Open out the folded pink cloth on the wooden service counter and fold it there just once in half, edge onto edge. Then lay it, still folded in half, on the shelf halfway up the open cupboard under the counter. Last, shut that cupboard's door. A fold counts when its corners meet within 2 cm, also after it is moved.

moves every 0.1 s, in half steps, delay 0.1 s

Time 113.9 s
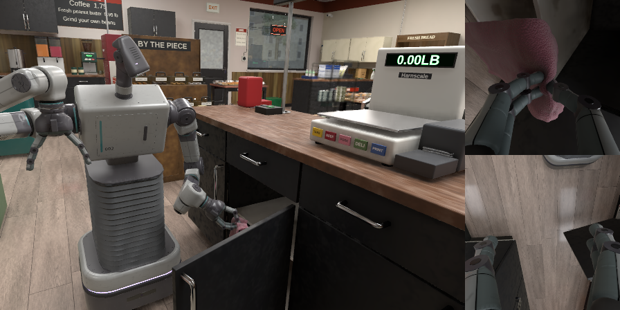C517 R377573459500600501587499550126t500425646i512574647m488574647e292554456 L511666536580559503559419502000t500512646i512494645m488496645e455635628

R500512504498500501500e509526487 L501512502e504534496
R499504503e505514493 L501506502499500498500e502518495
R498496505 L500498500e502506495
R498500505500500500500 L499500503
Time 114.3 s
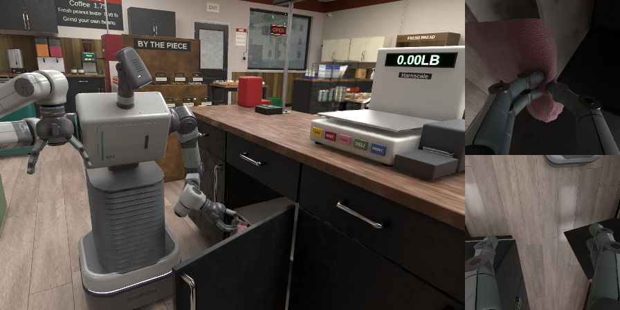C517 R376574459500600500587500550126t500425646i512574647m488574647e293557454 L511667536581559503559419502000t500512646i512494645m488496645e455640628

hold
hold
hold
hold
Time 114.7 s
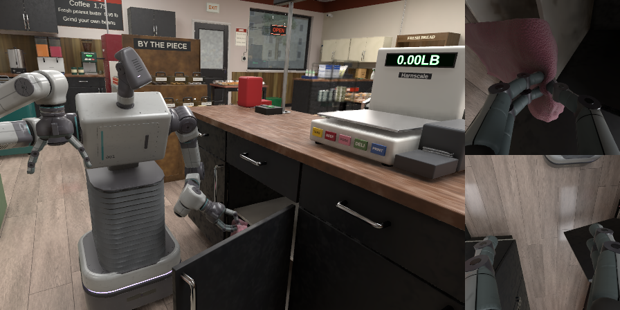C517 R376575459500600500587500550126t500425646i512574647m488574647e292557454 L511667536581559503559419502000t500512646i512494645m488496645e455640628

L516504510501492497500
L533508521501484493500
L551510530502476490500
L563512535503472487500
